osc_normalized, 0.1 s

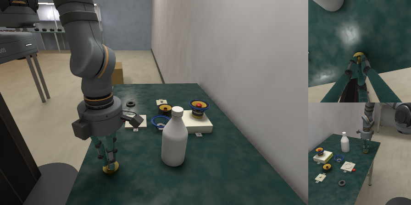R 493 -236 33, 0 0 -100, 48 -88 0, 14. Base. Camera 591 -562 404, 8 88 -47, 100 -8 2

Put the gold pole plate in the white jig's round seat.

[-0.002, 0.006, 0.044, 0.000, 0.000, 0.000, 0.85, 0.000, 0.000, 0.000]
